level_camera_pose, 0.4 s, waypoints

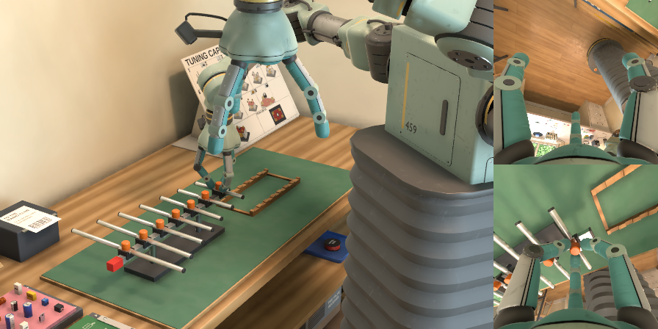R -55 794 1707, 0 100 0, 100 0 -4, 19, tips 0 -18 146, 15 8 146, -16 8 147. L 16 371 975, 0 100 0, -38 0 92, 142, tips 0 82 147, 71 -41 147, -71 -41 147. Base. Camera 906, 0 40 92, 100 -1 0
R486699677500600500600500496019t500500500i500500500m500500500 L504593494500600500462500592142t500500500i500500500m500500500 B500500500

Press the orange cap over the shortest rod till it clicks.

R486695677500600500600500496021t500498500i501501500m499501500
